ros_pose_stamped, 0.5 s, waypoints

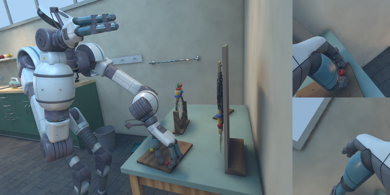R 739 -226 596, 73 68 3, 68 -72 -9, 119, tips 21 -14 152, 30 130 154, 6 130 155. L 799 -93 34, 0 0 -100, -100 1 0, 27, tips 21 -35 153, 34 -82 154, 9 -82 155. Base. Camera 1161 -660 501, -58 77 -25, 81 57 -13
right_pose: {position: {x: 0.7392, y: -0.2258, z: 0.5960}, orientation: {x: -0.658, y: -0.228, z: -0.655, w: 0.293}}
right_gripper: {position: 0.1190}
right_thumb: {thumb_x: 0.0213, thumb_y: -0.0136, thumb_z: 0.1519}
right_index: {index_x: 0.0300, index_y: 0.1296, index_z: 0.1536}
right_middle: {middle_x: 0.0057, middle_y: 0.1303, middle_z: 0.1545}
left_pose: {position: {x: 0.7989, y: -0.0934, z: 0.0342}, orientation: {x: -0.704, y: 0.710, z: 0.000, w: 0.001}}
left_gripper: {position: 0.0267}
left_thumb: {thumb_x: 0.0208, thumb_y: -0.0347, thumb_z: 0.1528}
left_index: {index_x: 0.0336, index_y: -0.0818, index_z: 0.1544}
left_middle: {middle_x: 0.0091, middle_y: -0.0819, middle_z: 0.1546}
base: {forward: 0.0000, left: 0.0000, turn_left: 0.000}

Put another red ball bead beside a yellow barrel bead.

right_pose: {position: {x: 0.7394, y: -0.2258, z: 0.5958}, orientation: {x: -0.658, y: -0.228, z: -0.655, w: 0.293}}
right_thumb: {thumb_x: 0.0212, thumb_y: -0.0135, thumb_z: 0.1519}
right_index: {index_x: 0.0300, index_y: 0.1295, index_z: 0.1536}
right_middle: {middle_x: 0.0057, middle_y: 0.1302, middle_z: 0.1545}
left_pose: {position: {x: 0.7987, y: -0.0934, z: 0.0322}, orientation: {x: -0.704, y: 0.710, z: 0.000, w: 0.001}}
left_gripper: {position: 0.0040}
left_thumb: {thumb_x: 0.0217, thumb_y: -0.0399, thumb_z: 0.1531}
left_index: {index_x: 0.0336, index_y: -0.0748, index_z: 0.1544}
left_middle: {middle_x: 0.0090, middle_y: -0.0729, middle_z: 0.1547}
base: {forward: -0.0001, left: 0.0000, turn_left: 0.000}
